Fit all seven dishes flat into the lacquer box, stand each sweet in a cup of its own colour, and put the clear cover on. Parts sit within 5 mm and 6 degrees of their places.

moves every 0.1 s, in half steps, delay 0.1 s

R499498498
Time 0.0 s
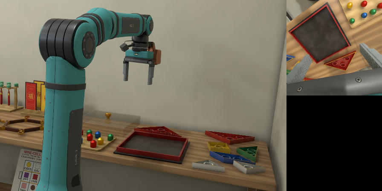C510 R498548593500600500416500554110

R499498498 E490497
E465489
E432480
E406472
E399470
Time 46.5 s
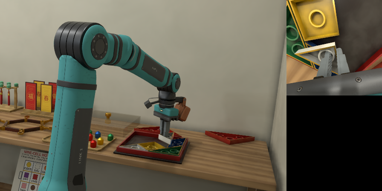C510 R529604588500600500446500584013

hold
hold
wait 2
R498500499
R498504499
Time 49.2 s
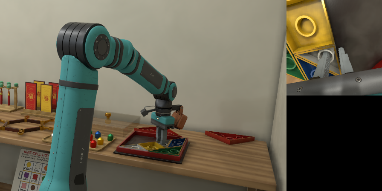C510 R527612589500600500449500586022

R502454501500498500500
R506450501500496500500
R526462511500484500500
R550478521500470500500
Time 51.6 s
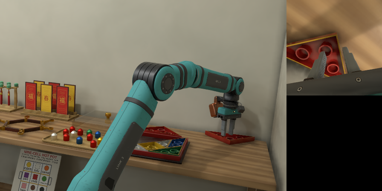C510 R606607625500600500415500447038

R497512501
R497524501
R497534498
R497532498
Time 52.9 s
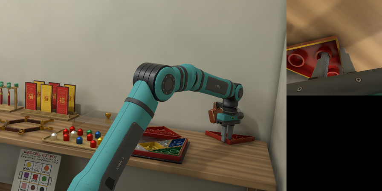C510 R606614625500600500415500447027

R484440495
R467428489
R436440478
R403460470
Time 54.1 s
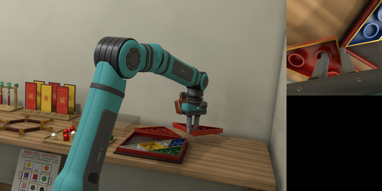C510 R559602610500600500415500448026

R353496453
R356498453
R362500454
R373504458500502500500
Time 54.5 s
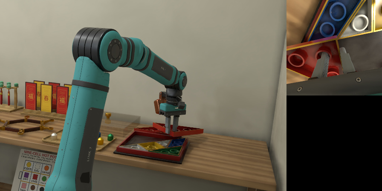C510 R535603603500600500414500448026

R402510469
R432512478
R463510487
hold
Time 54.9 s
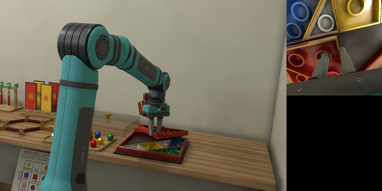C510 R519605598501600500414500449026

hold
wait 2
R501498498
R499502497
R499506497
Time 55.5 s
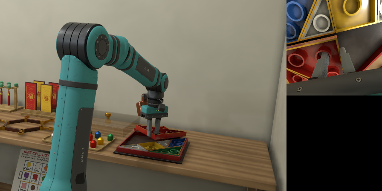C510 R518605597500600500414500449026

R499508497
R499510497
R499510497
R499510497
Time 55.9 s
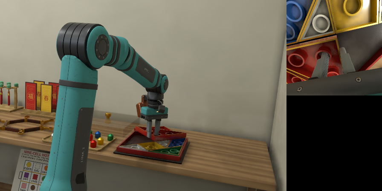C510 R518607597500600500414500449026

R500510500
R500510500
R503512499
R503510499
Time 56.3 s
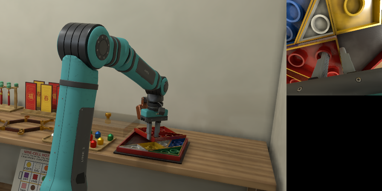C510 R518609597500600500414500449026

R503510499
R501508498
R501508498
hold
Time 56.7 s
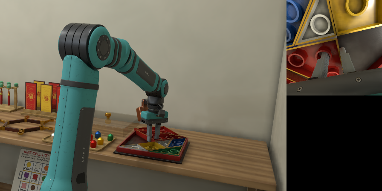C510 R519611597500600500414500449026

hold
hold
R498496499
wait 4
R501498498500500500510
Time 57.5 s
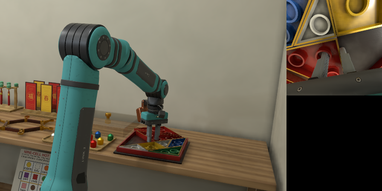C510 R519612597500600500414500449026

R501498498500500500508
hold
hold
R499496497
R499482497
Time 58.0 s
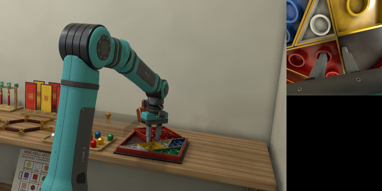C510 R519612597500600500414500449034

R498466499
R499452502
R501452510
R502466532500504500500
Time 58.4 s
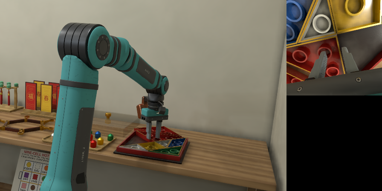C510 R519607598500600500414500449034

R507482560500506500500
R510494594500512500500
R512498620500514500515
R511498637500516500500
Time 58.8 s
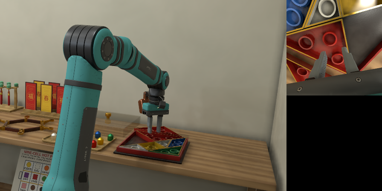C510 R520604608500600500412500453034

R511498643502518501500
R512504638502518501500
R512508627502516501500
R508514599501512498500
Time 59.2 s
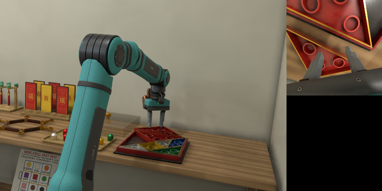C510 R522604631500600500408500462049

R505514569501508498500
R504510534
hold
R502500501502500501500
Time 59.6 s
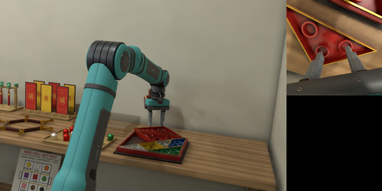C510 R523607643500600499406500466049

hold
hold
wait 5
R501504496
R501512496
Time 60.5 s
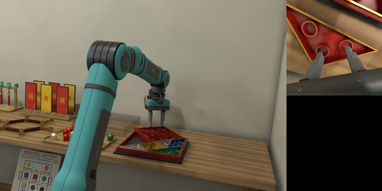C510 R523607643500600500406500466049

R501524496
R501532498
R501530498
R501522498500500500495
